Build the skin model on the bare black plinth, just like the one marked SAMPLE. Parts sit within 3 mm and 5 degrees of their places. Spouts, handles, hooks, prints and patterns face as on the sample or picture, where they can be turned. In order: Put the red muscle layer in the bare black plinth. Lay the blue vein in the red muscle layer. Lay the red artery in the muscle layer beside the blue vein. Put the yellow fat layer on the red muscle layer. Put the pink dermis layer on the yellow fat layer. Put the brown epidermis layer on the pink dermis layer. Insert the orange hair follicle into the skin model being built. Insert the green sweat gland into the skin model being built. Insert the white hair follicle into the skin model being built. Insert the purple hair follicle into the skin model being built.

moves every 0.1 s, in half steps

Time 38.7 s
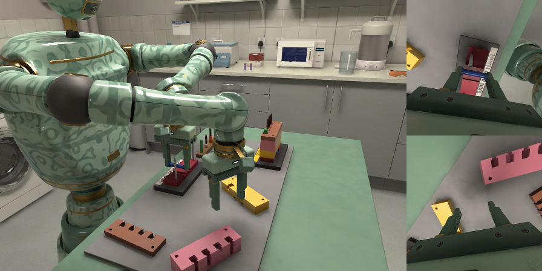C523 R513601390500600500415499447062e443533374 L478603436500600500408500540053e499531503

L502514501
L500514500
L499512502
L499510502
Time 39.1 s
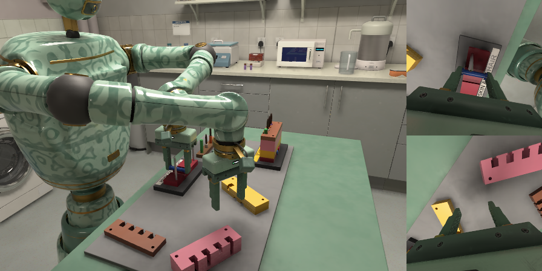C523 R513601390499600500415499447062e443533374 L479606436500600500408500540053e499533503

L500510500
L500512500
L497510501
L497504501
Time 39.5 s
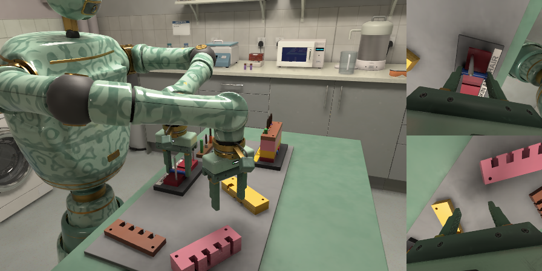C523 R513601390499600500415499447062e443533374 L479608436500600500408500540053e499535502

hold
hold
L500500500500500500516
hold
